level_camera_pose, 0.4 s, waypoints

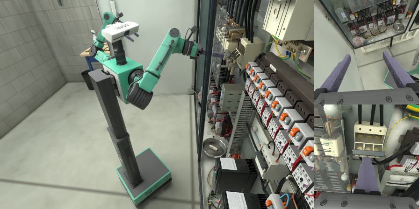R 263 281 717, 95 27 -14, -15 0 -99, 0. L -194 291 1249, 74 65 -18, -33 12 -94, 80. Camera 924, -6 59 80, 100 10 0
R566570429595527486485500401000 L451573562574565482467512406080

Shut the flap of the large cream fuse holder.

R567569429595526486485500401000
